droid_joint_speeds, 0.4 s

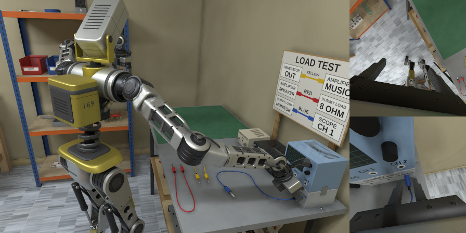R joints -28 63 31 61 68 -42 2, 302 -772 51, 45 -40 -80, -66 -75 0, 28. L joints 116 58 -96 110 108 -100 53, 394 247 322, 0 0 -100, 0 -100 0, 110. Torso joints 466. Base. Camera -534 -801 630, 76 54 -37, 59 -81 3

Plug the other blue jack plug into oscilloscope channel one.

[-0.53, -0.34, 0.48, 1.19, -1.19, -0.63, 1.76, 0.75, 0.00, -0.01, 0.00, -0.01, 0.00, 0.00, 0.00, 0.00, 0.000, 0.000, 0.000, 0.000]
